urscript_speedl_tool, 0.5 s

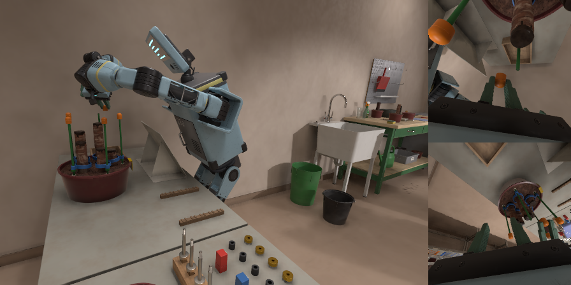R -672 100 1279, 1 91 -42, 100 -1 -1, 46. L -534 145 1171, 0 71 71, -100 0 1, 21. Base. Camera 1301, 1 25 97, 100 -4 0

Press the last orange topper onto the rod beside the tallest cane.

speedl(in_tool([0.000, 0.000, 0.000, 0.00, 0.00, 0.00]), a=5) # right
rq_move(149) # right
speedl(in_tool([0.023, 0.055, 0.001, 0.00, 0.00, 0.00]), a=5) # left
rq_move(254) # left
set_base([0.000, 0.000, 0.000])
